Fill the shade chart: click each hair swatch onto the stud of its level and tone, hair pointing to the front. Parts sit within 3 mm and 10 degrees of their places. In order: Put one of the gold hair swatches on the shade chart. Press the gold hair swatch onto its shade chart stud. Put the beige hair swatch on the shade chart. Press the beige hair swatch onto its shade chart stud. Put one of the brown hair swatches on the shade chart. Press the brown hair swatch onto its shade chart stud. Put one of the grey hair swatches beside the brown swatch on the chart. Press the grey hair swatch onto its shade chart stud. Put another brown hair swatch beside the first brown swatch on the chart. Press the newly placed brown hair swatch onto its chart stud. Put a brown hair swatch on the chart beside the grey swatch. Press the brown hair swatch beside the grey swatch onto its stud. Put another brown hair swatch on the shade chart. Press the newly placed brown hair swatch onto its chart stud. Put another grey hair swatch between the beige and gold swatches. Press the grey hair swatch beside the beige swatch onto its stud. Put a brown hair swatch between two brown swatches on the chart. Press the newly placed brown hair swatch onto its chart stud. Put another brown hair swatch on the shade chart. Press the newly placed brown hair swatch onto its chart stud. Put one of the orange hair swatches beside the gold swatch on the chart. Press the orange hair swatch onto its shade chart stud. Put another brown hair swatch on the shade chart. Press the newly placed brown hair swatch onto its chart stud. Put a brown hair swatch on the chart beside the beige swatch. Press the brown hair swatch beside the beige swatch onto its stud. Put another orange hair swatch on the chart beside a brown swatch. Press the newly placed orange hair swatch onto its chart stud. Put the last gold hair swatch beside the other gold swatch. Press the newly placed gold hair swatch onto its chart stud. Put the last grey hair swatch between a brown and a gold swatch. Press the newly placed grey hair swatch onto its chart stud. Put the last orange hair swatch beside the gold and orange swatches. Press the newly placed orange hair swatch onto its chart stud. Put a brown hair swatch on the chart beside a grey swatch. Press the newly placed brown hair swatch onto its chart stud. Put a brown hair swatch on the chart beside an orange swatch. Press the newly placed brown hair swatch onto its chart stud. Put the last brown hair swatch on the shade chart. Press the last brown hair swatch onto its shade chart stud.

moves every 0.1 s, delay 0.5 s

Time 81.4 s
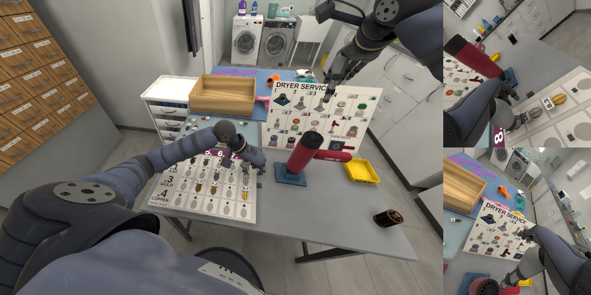C549 R580552354500600500546500589096t515488623i521606624m504606625r487607622l472604602e610538271 L534626329506600499402506517019t515477625i516429626m506457573r490459564l478461558e435607322 E527549

L500520500
hold
hold
L500513501t501499501
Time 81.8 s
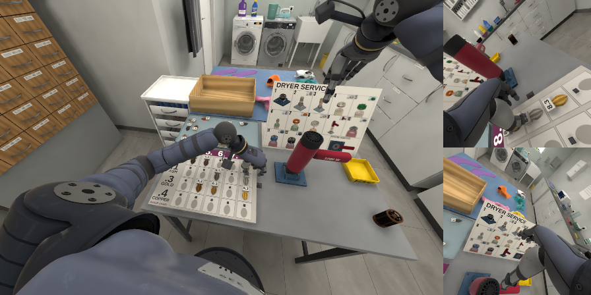C549 R580552354500600500546500589096t515488623i521606624m504606625r487607622l472604602e610538272 L535627330508600500402508516019t515478624i516429626m506457573r490460566l479461559e435607322 E527549

L500508500
L500502500t501499501
L500498500
L500494500
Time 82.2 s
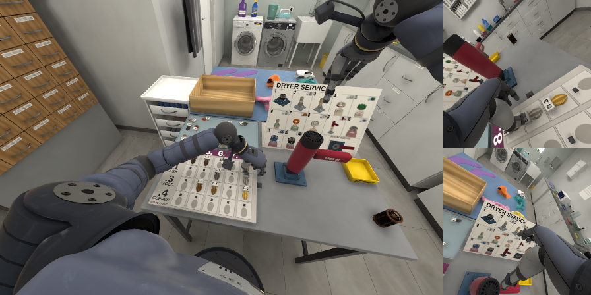C549 R580552354500600500546500589096t515488623i521606624m504606625r487607622l472604602e611538272 L535627330507600501402506516019t515477624i516429626m506457573r490460566l479461559e436607323 E527549

L500490501500499499500
L500489506499496500500t499501500
L499490512498492500500
L499494523497485500500
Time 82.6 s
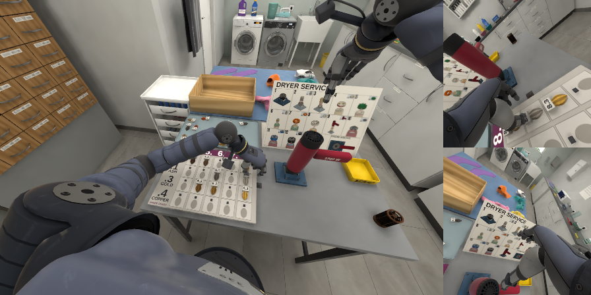C549 R580552354500600500546500589096t515488623i521606624m504606625r487607622l472604602e610538271 L534627329506600500402506517019t515477624i516429626m506457573r490460566l479461559e435607322 E527549

L498498533496479501500
L498500541494473501500
L498500546494469500500
L498501548494468499500
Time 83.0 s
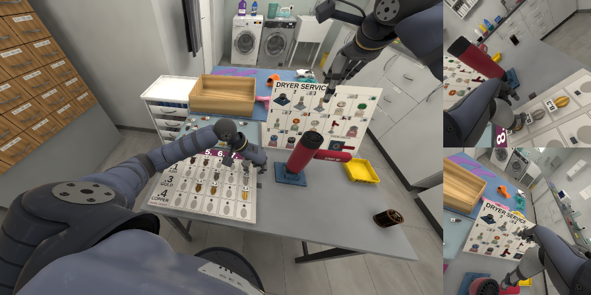C549 R580552354500600500546500589096t515488623i521606624m504606625r487607622l472604602e610538271 L534624330507600499401507515018t516476625i516429626m506457573r490460566l479461559e436606323 E527549

L497500548494468498500
L497500548494467497500
L497500548495467497500
L497500548495467496500
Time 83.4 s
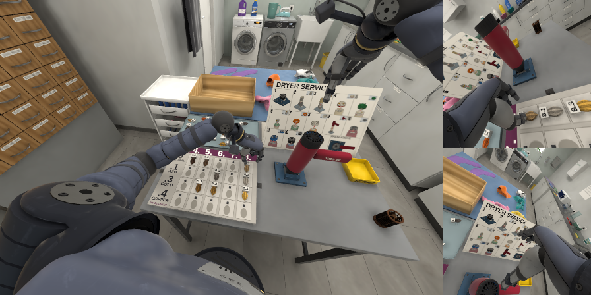C549 R580552354500600500546500589096t515488623i521606624m504606625r487607622l472604602e610538271 L534622344507600494402506483019t515477625i516429626m506457573r490460566l479461559e436605324 E527549

L497501548495467495500
L496500548496467495500
L497500547497467495500
L497500546498467495500
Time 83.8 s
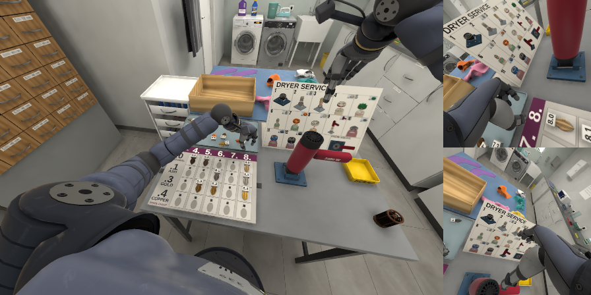C549 R580552354500600500546500589096t515488623i521606624m504606625r487607622l472604602e610538271 L533622364514598489422504438019t515477625i516429626m506457573r490460566l479461559e439605324 E527549

L497501545499468494500
L498502541500471494500
L499504534501475495500
L499507525501482497500
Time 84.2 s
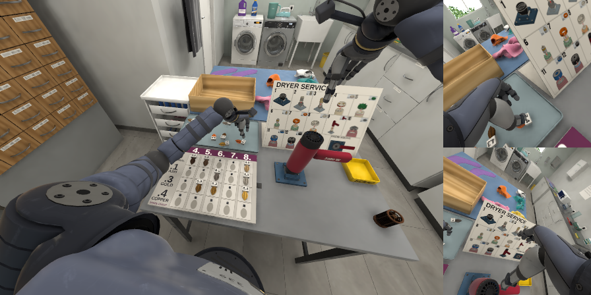C549 R580552354500600500546500589096t515488623i521606624m504606625r487607622l472604602e610538271 L532622386526596491461502408019t515477625i516429626m506457573r490460566l479461559e447606326 E527549

L500511515501489498500
L500511507501494499500
L500509502
L500505500
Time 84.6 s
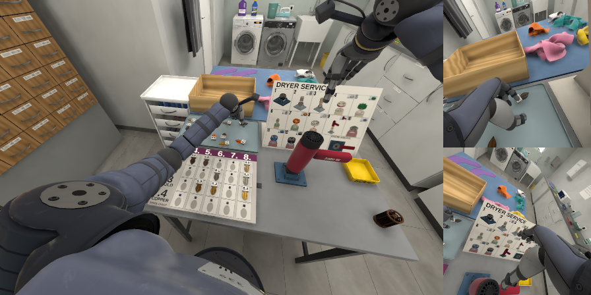C549 R580552354500600500546500589096t515488623i521606624m504606625r487607622l472604602e610538271 L531623406537593503507500400019t515477625i516429626m506457573r490460566l479461559e458604327 E527549

hold
hold
L500500500
L500501500
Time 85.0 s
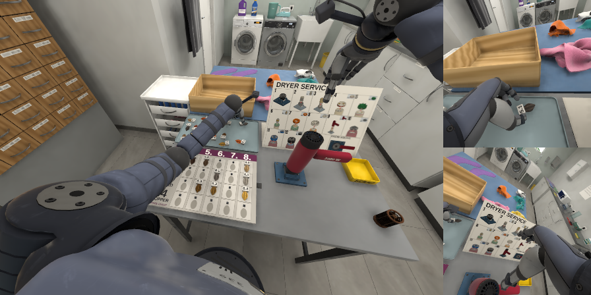C549 R580552354500600500546500589096t515488623i521606624m504606625r487607622l472604602e610538271 L530626414539591511526500404019t515477625i516429626m506457573r490460566l479461559e464603327 E527549

L500505500
L500509500
L500511500
L500510500
hold
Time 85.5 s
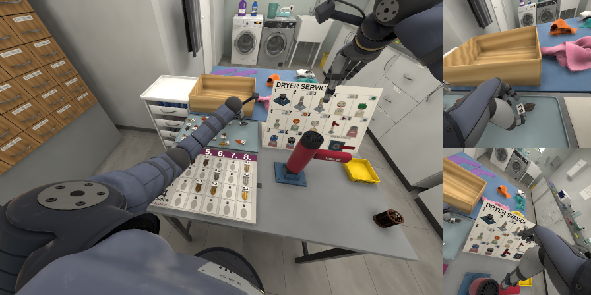C549 R580552354500600500546500589096t515488623i521606624m504606625r487607622l472604602e610538271 L530628414539591511527500404019t515477625i516429626m506457573r490460566l479461559e464604327 E527549

Lt500495500i499505500
Lt500494500
Lt500494500i499506500
Lt500494500i500507500
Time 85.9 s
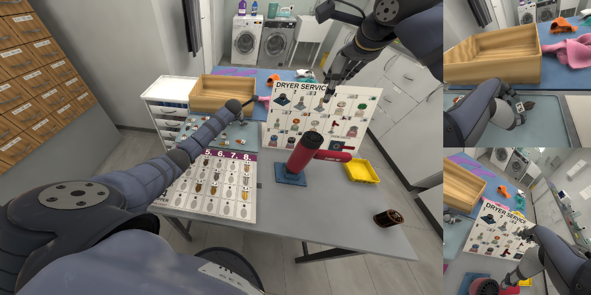C549 R580552354500600500546500589096t515488623i521606624m504606625r487607622l472604602e610538271 L530630414539591511526500404019t515477625i516429626m506457573r490460566l479461559e464605326 E527549

L500498500t500495500i501507500
L500494500t500497499i500504499
L500488499500501500500t501493497i501507497m500499499r500499499l500500499
L497481495500504500500t501488496i502511496m500500497r500500497l500500497
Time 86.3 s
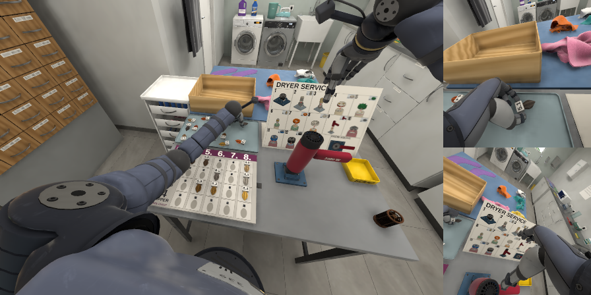C549 R580552354500600500546500589096t515488623i521606624m504606625r487607622l472604602e610538271 L530632414539591511526500404014t515474625i515432626m506457573r490460566l479461559e464605326 E527549

L493478490500508500500t501487496i502512496
L487483481499515500500i502511497m500500497r500500497
L482489473499522500500m500500497r500500497l501499498
L477494466500527499500m500500497l501499498
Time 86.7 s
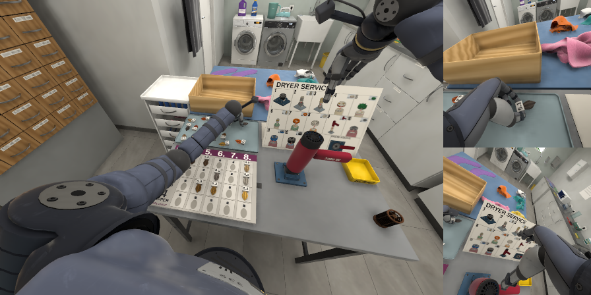C549 R580552354500600500546500589096t515488623i521606624m504606625r487607622l472604602e610538271 L530632414539591511527500404010t515471625i515435627m506457574r490460566l479461559e464605326 E527549

L475498461500531499500m500500497r500500497l501499498
L474499459500533500500m500500497r500500497l500500498
L474499459500534500500
L474500458499534499500t502489497m500500497r500499497l500500498
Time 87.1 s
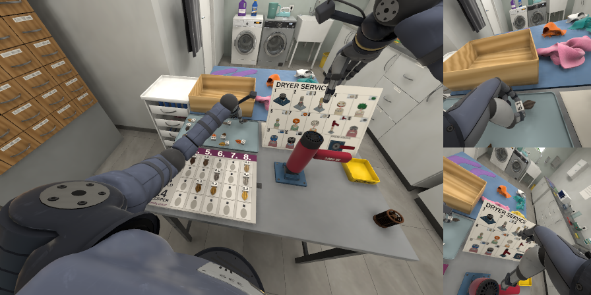C549 R580552354500600500546500589096t515488623i521606624m504606625r487607622l472604602e610538271 L527623409540592505514500401009t515470624i515436625m506457571r490460563l479461557e458605327 E527549

L475500458499534499500
L475500458499534500500
L475500458499534500500m500499498r499499499l500499499
L475499458499533500500
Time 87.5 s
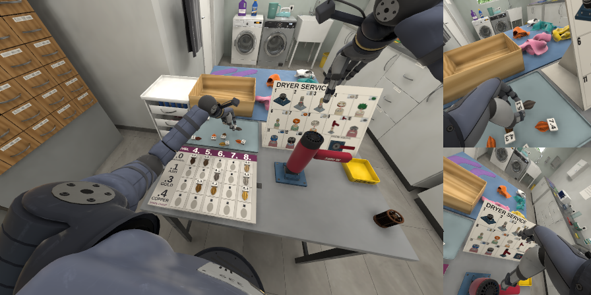C549 R580552354500600500546500589096t515488623i521606624m504606625r487607622l472604602e610538271 L519622395539592491476500403009t515470624i516436625m506456568r490460560l479460555e438607322 E527549

L475500458499533499500
L475500458499533499500r500498499l500499499
L476500458499533500500
L478501462499530500500
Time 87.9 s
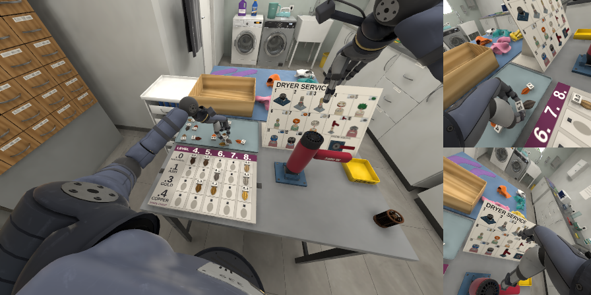C549 R580552354500600500546500589096t515488623i521606624m504606625r487607622l472604602e610538271 L506622373527592471427500431009t516470624i516436625m506456564r490459557l479460552e422605317 E527549

L482504467499526500500
L487509477499518500500
L492512486499511500500
L496512493499506501500
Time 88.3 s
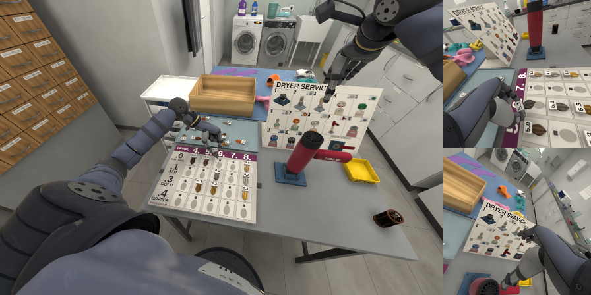C549 R580552354500600500546500589096t515488623i521606624m504606625r487607622l472604602e610538271 L494622354511592462403500474009t516470624i516436625m506455563r490458556l478459551e413602314 E527549

L499509497
L500505499
hold
hold
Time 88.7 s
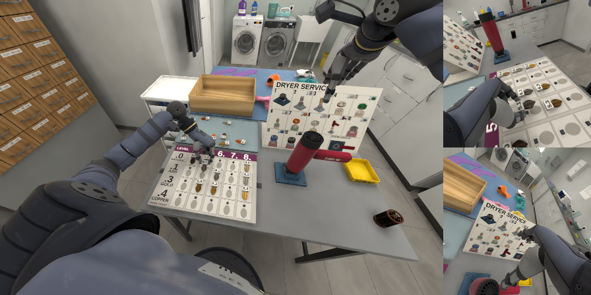C549 R580552354500600500546500589096t515488623i521606624m504606625r487607622l472604602e610538271 L486624340496592460401500511009t516470624i516436625m506455563r490457556l478458551e410600312 E527549

hold
L500503500500499499500
L500506500500498499500
L500506500
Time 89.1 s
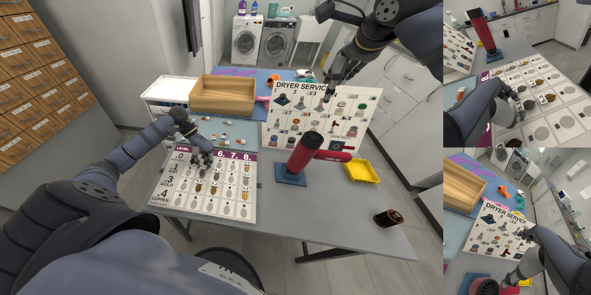C549 R580552354500600500546500589096t515488623i521606624m504606625r487607622l472604602e610538271 L484628338493591460401500517009t516470624i516436625m506455563r490457556l478458551e410601311 E527549

L500505500t501491498i501509498
L500505499t500497499i500503499
Lt500501500i500499500
L500502500t500502500i500498500
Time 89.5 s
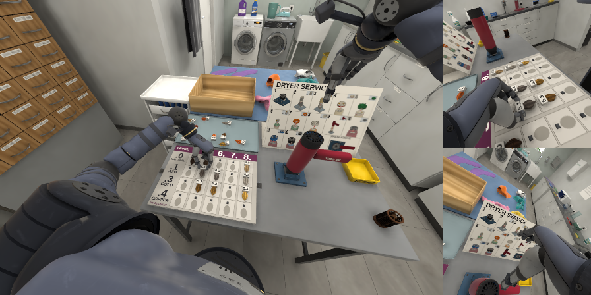C549 R580552354500600500546500589096t515488623i521606624m504606625r487607622l472604602e610538271 L484628338494591460401500516009t516470624i516436625m506455563r490457556l478458551e409601311 E527549

Lt500503500i500496500
L500500500t500504500i500496500
L500499500t499506500i500495500m500501505r500502504l500502504
L500493500t499506500m500502507r500501503l500501503
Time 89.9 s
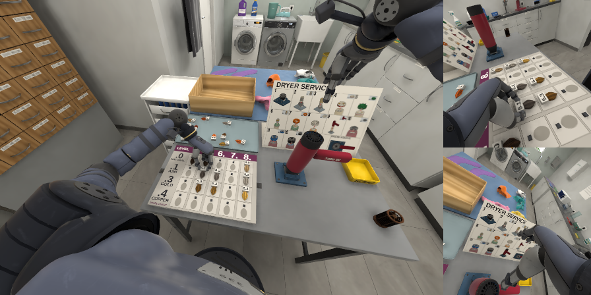C549 R580552354500600500546500589096t515488623i521606624m504606625r487607622l472604602e610538271 L484631338494591460401501515010t516471624i515436625m506455563r490457556l478458551e409602310 E527549

L500487499501500500500t499503500m500502508r500502507l501502506
L501486499503500499500t499500500m500500506r500500504l500500503
L503489498507500498500m500499505r500500504l500500503
L507493495516500495500t500499500m500500502r500500502l500500502
L511497492525500492500i499501500m500500502r500500502
